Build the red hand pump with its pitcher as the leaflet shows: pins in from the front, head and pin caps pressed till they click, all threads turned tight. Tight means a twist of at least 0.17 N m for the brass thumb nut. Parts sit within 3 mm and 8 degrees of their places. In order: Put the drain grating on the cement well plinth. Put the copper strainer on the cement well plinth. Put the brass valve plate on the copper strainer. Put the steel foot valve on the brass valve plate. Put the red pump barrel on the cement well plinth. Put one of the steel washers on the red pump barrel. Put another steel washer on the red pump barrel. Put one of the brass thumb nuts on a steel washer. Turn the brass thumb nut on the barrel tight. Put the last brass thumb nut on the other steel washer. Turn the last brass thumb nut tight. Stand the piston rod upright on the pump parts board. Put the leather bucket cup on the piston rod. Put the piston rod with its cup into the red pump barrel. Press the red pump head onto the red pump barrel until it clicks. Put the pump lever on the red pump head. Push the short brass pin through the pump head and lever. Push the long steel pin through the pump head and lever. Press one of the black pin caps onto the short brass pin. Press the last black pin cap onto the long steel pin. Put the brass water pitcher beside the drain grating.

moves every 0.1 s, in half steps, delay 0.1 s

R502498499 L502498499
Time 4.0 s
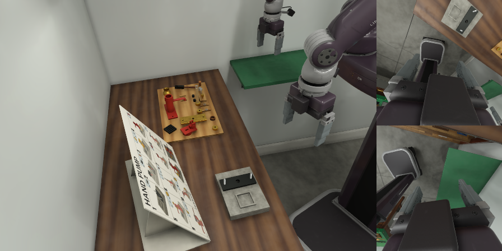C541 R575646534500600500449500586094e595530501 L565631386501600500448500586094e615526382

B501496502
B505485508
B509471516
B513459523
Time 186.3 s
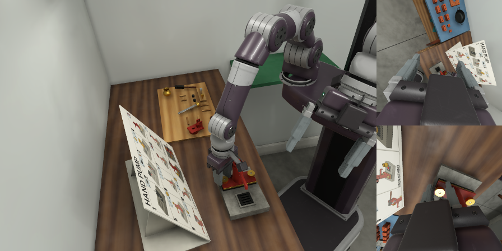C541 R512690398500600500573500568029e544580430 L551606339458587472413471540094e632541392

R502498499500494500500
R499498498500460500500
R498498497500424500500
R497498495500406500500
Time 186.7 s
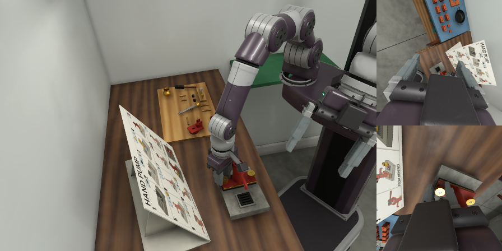C541 R512690398500600500571500570029e544580430 L552605339458587472413471540094e632541392

R499498494500402500500
R501498495500404500500
R501498495500404500500
R501498495500404500500
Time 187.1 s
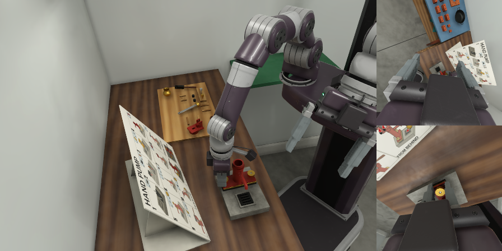C541 R511690397500600500510500600029e544580429 L551606339458587472413471540094e632541392

R504498495500404500500
R507498496500404500500
R505498497500410500471
R503498498500444500500
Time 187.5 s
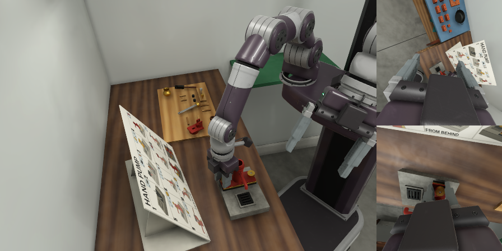C541 R512690395500600500435500576029e545581429 L551605339458587472413471540094e632541392

R503498501500480500500
hold
R501498502500506500500
R499498503500542500500
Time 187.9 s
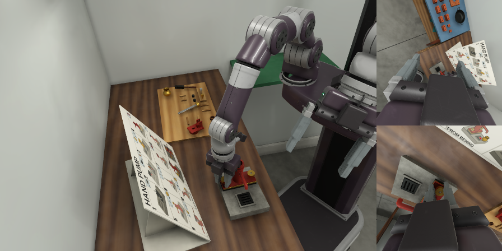C541 R512690395500600500418500557024e545581428 L551606339458587472413471540094e632541392

R497498507500580500500
R497498507500598500500
R498498508500602500500
R500498507500602500500
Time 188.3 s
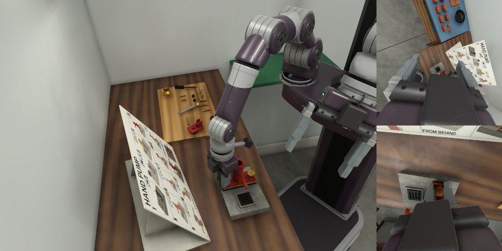C541 R512690395500600500446500584024e544581429 L551605339458587472413471540094e632541392

R501498509500602500500
R502498508500602500500
R502498508500596500500
R503498505500560500500
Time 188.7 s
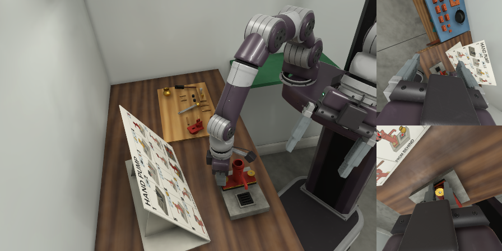C541 R511690397500600500519500598024e544580430 L551605339458587472413471540094e632541392

R501498502500522500500
hold
hold
R504498502500532500500
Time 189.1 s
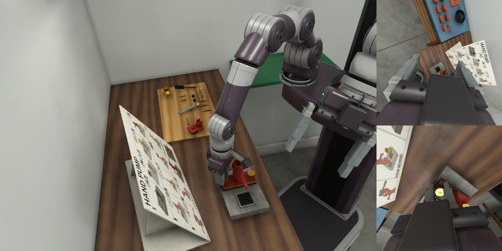C541 R512690398500600500553500585023e544580430 L551605339458587472413471540094e632541392

R505498504500558500500
R504498502500544500500
hold
hold
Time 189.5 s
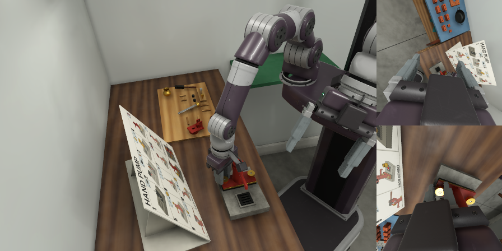C541 R512690398500600500573500568023e544580430 L551605339458587472413471540094e632541392

hold
R501498502500502500510
R501498502500502500506
hold
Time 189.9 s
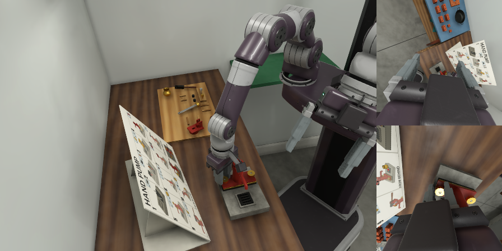C541 R512690398500600500574500567025e544580430 L551605339458587472413471540094e632541392

hold
R500498500500474500500
R498498497500432500500
R497500495498402501500
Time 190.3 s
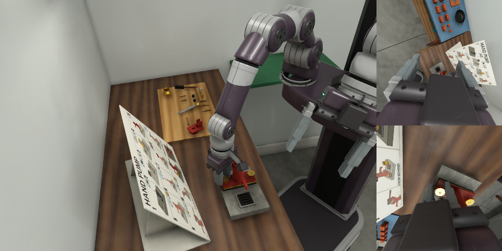C541 R512690398500600500569500572029e544580430 L552605339458587472413471540094e632541392

R499500494498390501500
R500498493500390500500
R502496492500390500500
R503498493500390500500
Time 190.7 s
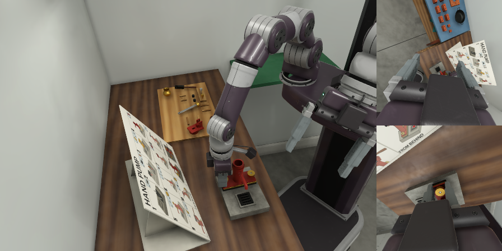C541 R511690396500600500490500599029e544581429 L551605339458587472413471540094e632541392

R504500495500390500500
R505500497500414500471
R504498500500458500500
hold
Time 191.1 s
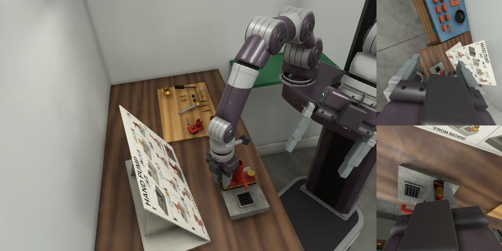C541 R512690395500600500429500570023e544581428 L551606339458587472413471540094e632541392

hold
R500498504500520500500
R499498505500556500500
R500498507500584500500
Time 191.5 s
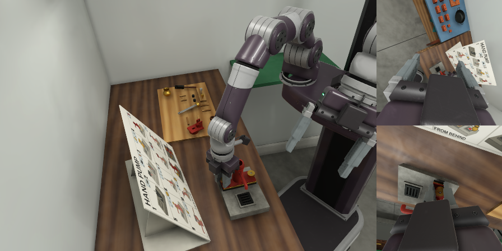C541 R512690395500600500436500577023e544581428 L552606338458587472413471540094e632541392

R500498507500592500500
R500498507500594500500
R500498507500594500500
R502498508501592502500
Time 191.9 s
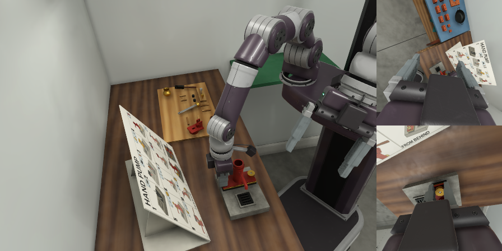C541 R511690396500600500498500600024e544581429 L551605339458587472413471540094e632541392

R502498508501592502500
R503498505500574500500
R502498503500538500500
hold
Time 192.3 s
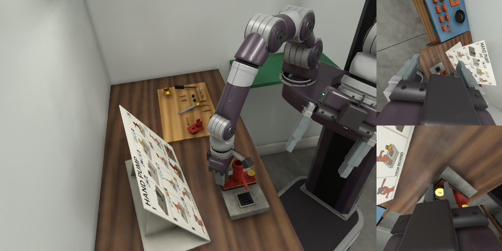C541 R512690398500600500552500586024e544580430 L552605339458587472413471540094e632541392

hold
R502498503500530500500
R503498505500556500500
R502498503500546500500
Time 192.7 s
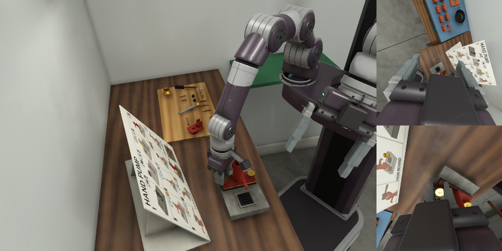C541 R512690398500600500564500577024e544580430 L551606339458587472413471540094e632541392

hold
hold
hold
R502498499498502501510
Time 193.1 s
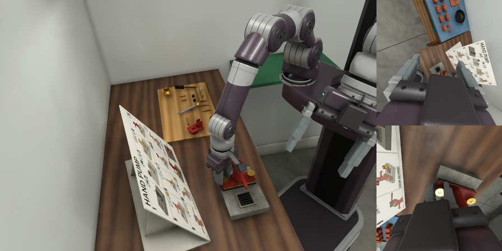C541 R512690398500600500574500567024e544580430 L552605339458587472413471540094e632541392

R502498499498502501505
R504498502500500500500
hold
R501486502
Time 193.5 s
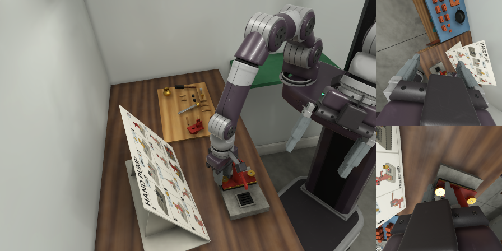C541 R512690398500600500574500567029e544580430 L551606339458587472413471540094e632541392

R501464502
R491460517498504504500
R472478542490510511500
R453502570484514519500
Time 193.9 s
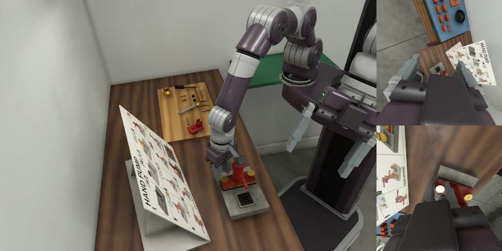C541 R510684400498600498575503566029e546576432 L552606338458587473413471540094e632541392

R444518594481518527500
R445524607482520532500
R450524611481520535500e495508570 Le501500497
R456520613485520537500e503518571 Le501500497
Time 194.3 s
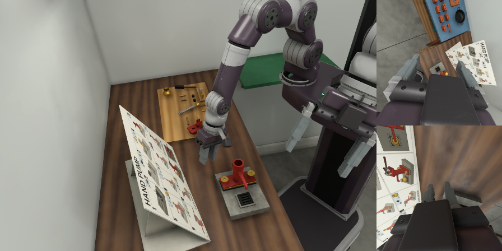C541 R499688420477596486580527553029e543572445 L551605339458587473413471540094e632541392

R454512621491524540500e497520565
R444506632501530544495e485520553
R441502631513538541500e477522532
R444496624523544535500e474520515
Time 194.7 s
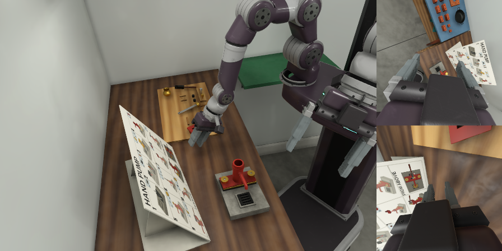C541 R488691445448585488577552536029e542576458 L552605339458587473413471540094e632541392

R450490611532548525500e475518497
R462486597533550515500e469516483 Le501498502
R478488581529552506500
R490490569522552498500
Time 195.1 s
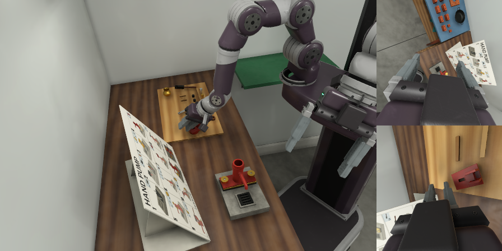C541 R478689468438575524578559520024e536580460 L551606339458586472413471540094e632541392

R497492558518550494500
R504492554513548490500
R509494550509548483500
R514496550504548479500
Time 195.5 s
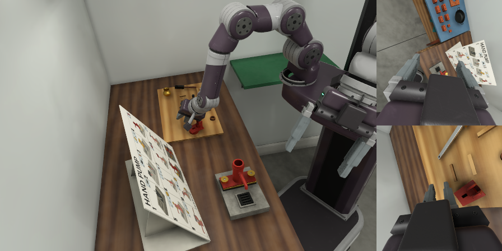C541 R477688480456573552585553497024e530581457 L551605339458586472413471540094e632541392

R514496550498548478500
R511496554495550475500
R512494558491552473500
R514492559487554475500
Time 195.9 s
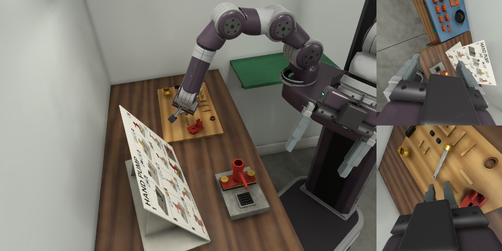C541 R480687492491579560586537465024e523582462 L551605339458586472413471540094e632541392

R517490555486556476500
R519486551485556474500
R523484547485556474500
R525488541484552477500
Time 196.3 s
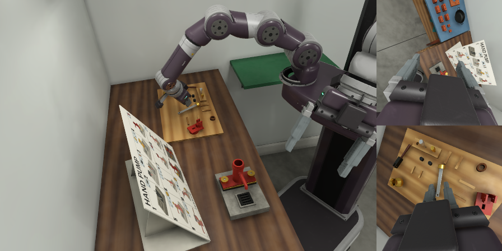C541 R483685504530583547569516429024e517587474 L551605339458586472413471540094e632541392

R524498532485544479500
R521510523490530483500
R512528512496516493500
R505532504
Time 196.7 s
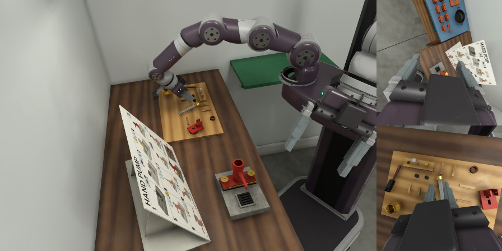C541 R487686510552581527547499412024e513597485 L551605339458586472413471540094e632541392

R504518500
hold
R502498499
hold
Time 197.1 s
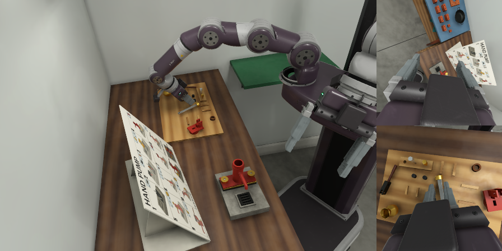C541 R487689510552581527546500411024e512601486 L551605339458587472413471540094e632541392

hold
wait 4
R507504500499498498500
R510512501500498496500
R507520500
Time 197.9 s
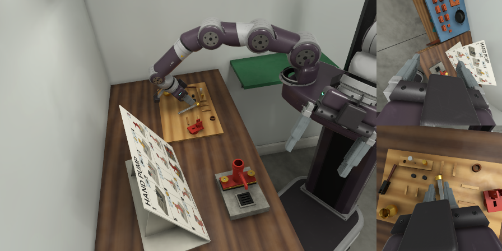C541 R488690510552581527547499412024e512601486 L551605339458587472413471540094e632541392

R503524501
R503528501
R502526499
R502516499
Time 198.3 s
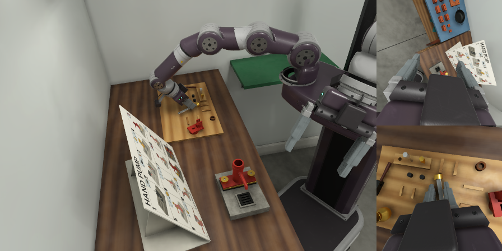C541 R488696510553580527547499412024e511606486 L551605339458587472413471540094e632541392

R502504499
hold
hold
hold
R503498501500500500476
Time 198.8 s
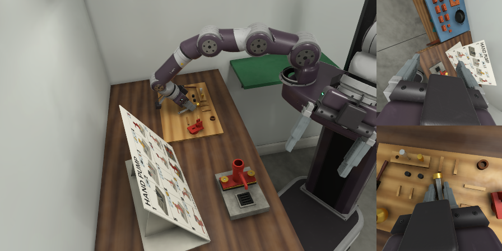C541 R488698510553580527547499412024e511608486 L551605339458587472413471540094e632541392

hold
hold
hold
hold
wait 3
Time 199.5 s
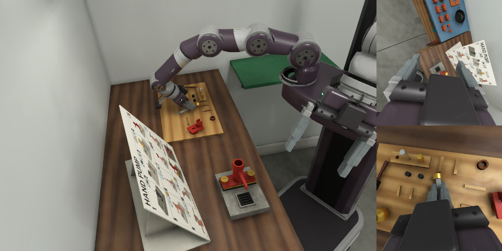C541 R488698510553580527547499412011e511608486 L551605339458587472413471540094e632541392

R503498498
hold
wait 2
R503474501
R503454501502502503500
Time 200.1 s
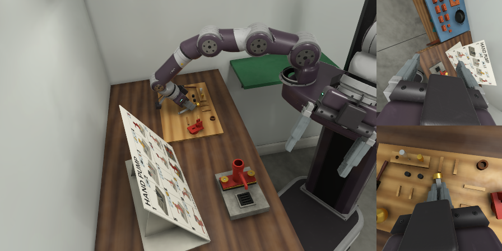C541 R488698510553580527547499412011e511608486 L551605339458587472413471540094e632541392

R499462498510510513500
R497482495518520522500
R494492494523528531500
R493494492527532537500
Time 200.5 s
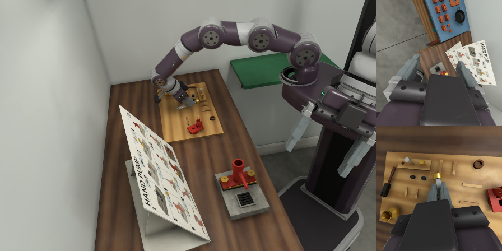C541 R488692509548583529540509409011e513600485 L551605339458587472413471540094e632541392

R493494492529534541500
R495492491527536542500
R497492490527536542500
R497490490527534542500
